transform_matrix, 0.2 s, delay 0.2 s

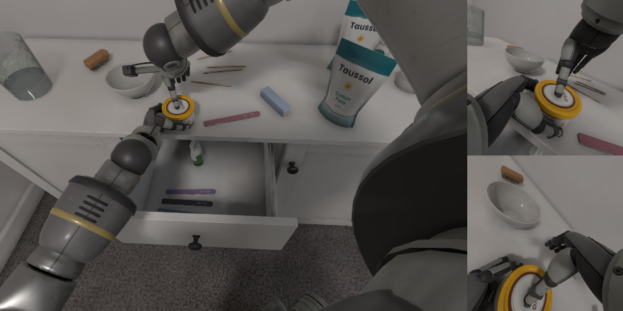R 767 -211 265, -1 2 -100, 89 -46 -1, 81, tips 11 -16 101, 18 88 105, 3 90 105, -11 90 102, -24 88 86. L 722 -183 225, 11 -85 -52, -99 -11 -4, 65, tips 12 1 104, 20 -77 105, 5 -76 105, -9 -36 47, -18 -36 42. Camera 290 -42 674, 45 -34 -82, -60 -80 0
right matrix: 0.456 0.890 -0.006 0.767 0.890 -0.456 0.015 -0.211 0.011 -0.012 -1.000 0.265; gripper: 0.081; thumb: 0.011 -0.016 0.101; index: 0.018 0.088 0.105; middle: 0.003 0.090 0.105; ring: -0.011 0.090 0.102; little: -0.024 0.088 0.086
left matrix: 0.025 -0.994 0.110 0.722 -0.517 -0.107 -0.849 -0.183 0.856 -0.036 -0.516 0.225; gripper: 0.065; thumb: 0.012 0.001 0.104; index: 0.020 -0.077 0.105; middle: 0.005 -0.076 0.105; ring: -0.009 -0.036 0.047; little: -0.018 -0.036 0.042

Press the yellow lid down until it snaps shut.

right matrix: 0.455 0.890 -0.001 0.764 0.890 -0.455 0.004 -0.212 0.003 -0.003 -1.000 0.248; gripper: 0.080; thumb: 0.015 -0.006 0.105; index: 0.018 0.089 0.104; middle: 0.004 0.090 0.105
left matrix: 0.025 -0.994 0.109 0.723 -0.517 -0.106 -0.850 -0.184 0.856 -0.035 -0.516 0.225; gripper: 0.050; thumb: 0.013 -0.023 0.104; index: 0.019 -0.065 0.106; middle: 0.005 -0.066 0.104; ring: -0.009 -0.036 0.046
